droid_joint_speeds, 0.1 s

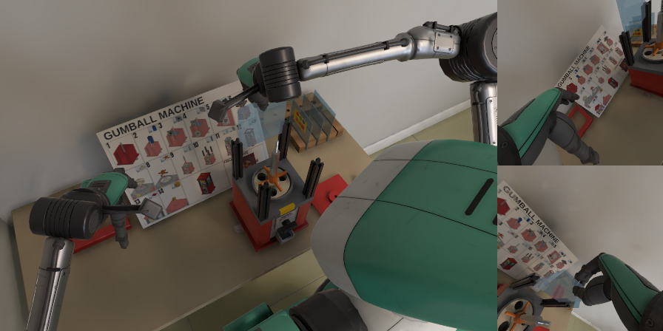R joints 144 20 -100 101 88 -95 73, 479 -23 404, 6 -28 -96, 100 -5 8, 0, tips 15 38 124, 24 51 125, 6 51 125, -10 43 56, -22 42 51. L joints 120 91 -85 125 97 -74 11, 431 300 316, 0 0 -100, -91 42 0, 96, tips 15 16 121, 21 -108 123, 4 -110 123, -13 -111 119, -28 -108 100. Torso joints 205. Base. Camera 58 255 925, 48 -29 -83, -50 -86 1

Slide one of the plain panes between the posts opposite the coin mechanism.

[-0.10, 0.03, -0.13, 0.18, -0.13, 0.13, 0.18, 1.00, 0.000, 0.000, 0.000, 0.000, 0.000, 0.000, 0.000, 0.000, 0.000, 0.000, 0.000, 0.000, 0.000, 0.000, 0.000, 0.00, -0.01, 0.00, 0.00, 0.00, -0.01, 0.00, 0.00, 0.000, 0.000, 0.000, 0.000, 0.000, 0.000, 0.000, 0.000, 0.000, 0.000, 0.000, 0.000, 0.000, 0.000, 0.000, -0.002, 0.000, 0.000, 0.00]
